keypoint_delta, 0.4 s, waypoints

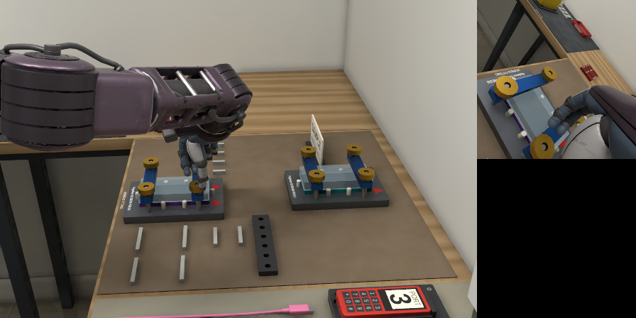R -78 457 785, 0 100 0, -41 0 91, 36, tips 13 15 105, 20 63 105, 5 63 105, -8 33 56, -18 33 50. Base. Camera 537, -1 48 88, 100 2 0

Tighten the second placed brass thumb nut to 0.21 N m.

R500514501500500502502501493t500500500i500500500m500500500r500500500l500500500 B500500500
